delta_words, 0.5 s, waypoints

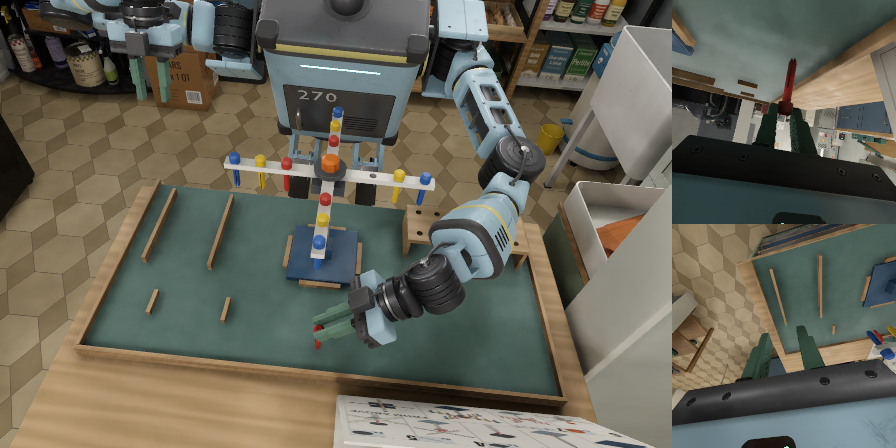R -306 499 743, -2 96 -27, 100 0 -9, 33. L 21 695 379, -82 57 -8, 9 0 -100, 17. Base. Camera 1630, 5 75 66, 100 -7 0

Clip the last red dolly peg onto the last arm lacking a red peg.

R right 1 away 1 L right 100 up 163 away 56 tipaway 0 close 8 B500500500
